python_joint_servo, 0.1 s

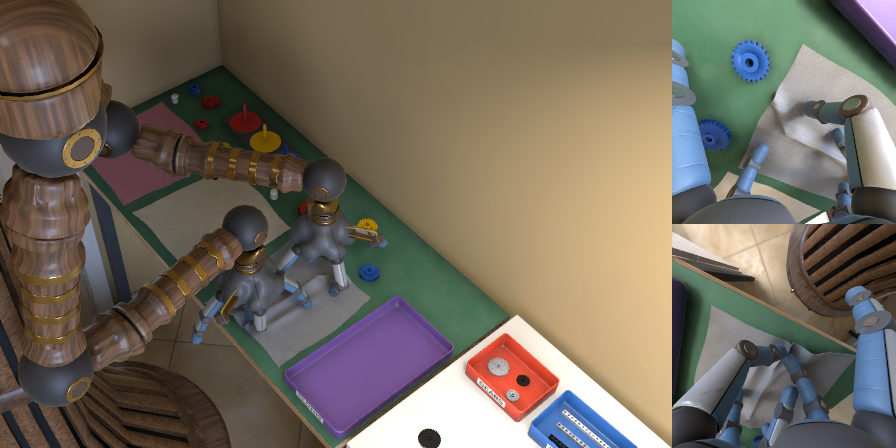R joints -23 -18 -4 109 -2 -91 -61, 361 -90 796, 0 0 -100, 4 100 0, 0, tips 0 -8 176, 116 0 177, 0 10 176, -116 0 177. L joints -9 11 -28 81 5 -90 131, 536 -35 799, 0 0 -100, 9 -100 0, 80, tips 0 50 179, 146 0 157, 0 -50 179, -146 0 157. Torso joints 575. Base. Camera 47 -1104 2297, 29 59 -75, 91 -41 3
right.servo_j([-0.395, -0.311, -0.075, 1.896, -0.028, -1.581, -1.069])
right.gripper.move(0.000)
right.move_thumb(0.000, -0.008, 0.176)
right.move_index(0.116, 0.000, 0.177)
right.move_middle(0.000, 0.010, 0.176)
right.move_ring(-0.116, 0.000, 0.177)
left.servo_j([-0.154, 0.192, -0.481, 1.406, 0.083, -1.576, 2.289])
left.gripper.move(0.080)
left.move_thumb(0.000, 0.050, 0.179)
left.move_index(0.146, 0.000, 0.157)
left.move_middle(0.000, -0.050, 0.179)
left.move_ring(-0.146, 0.000, 0.157)
torso.move(0.575)
base.move(0.000, 0.000, 0.000)

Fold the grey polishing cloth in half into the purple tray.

right.servo_j([-0.394, -0.311, -0.075, 1.890, -0.025, -1.575, -1.071])
right.move_thumb(0.000, 0.007, 0.165)
right.move_index(0.115, 0.000, 0.178)
right.move_middle(0.000, -0.014, 0.158)
left.servo_j([-0.154, 0.192, -0.480, 1.404, 0.084, -1.572, 2.288])
left.gripper.move(0.078)
left.move_thumb(0.000, 0.047, 0.179)
left.move_middle(0.001, -0.047, 0.179)
left.move_ring(-0.145, 0.000, 0.158)
